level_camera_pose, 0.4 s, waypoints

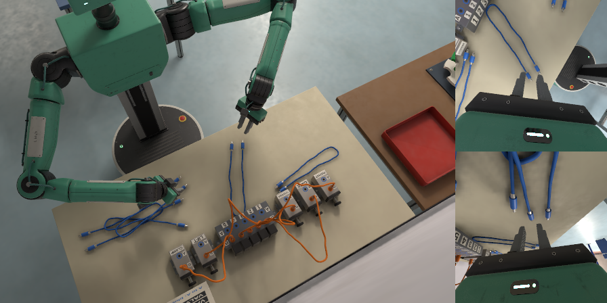R -208 1325 458, 38 85 37, -70 0 71, 24. L 57 1208 664, -27 92 -29, -74 0 68, 24. Base. Camera 1389, 0 91 42, 100 1 0
R448831364538585537430500571024 L514802416473592471426500568024 B500500500

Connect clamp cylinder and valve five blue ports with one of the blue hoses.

R449844366534587535429500570024
